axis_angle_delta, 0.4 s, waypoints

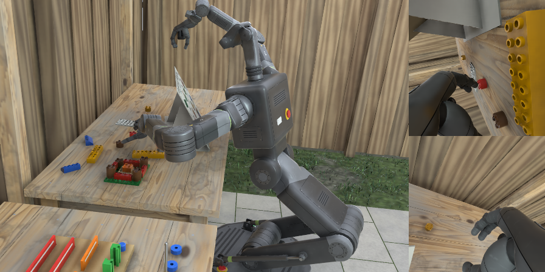R 602 -261 352, 0 0 -100, 100 0 0, 44, tips 15 17 124, 24 76 125, 6 76 126, -10 40 66, -22 40 59. L 499 266 60, 82 3 -57, -4 100 0, 96, tips 15 11 123, 24 -104 124, 6 -105 125, -10 -40 66, -21 -39 59. Base. Camera -454 1519 724, 41 -83 -38, -88 -47 6

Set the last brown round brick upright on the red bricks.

right position: 0.0 0.0 0.0; gripper: 4.4; thumb: 0.0 0.0 0.0; index: 0.0 0.0 0.0; middle: 0.0 0.0 0.0; ring: 0.0 0.0 0.0; little: 0.0 0.0 -0.1
left position: 1.2 0.1 1.4; rotation: -0.08 0.96 0.28 9.5; gripper: 6.6; thumb: 0.0 -1.5 0.1; index: 0.0 2.2 0.1; middle: 0.0 2.1 0.0; ring: 0.0 0.0 -0.1; little: 0.0 0.0 0.0
base: 0.0 0.0 0.0
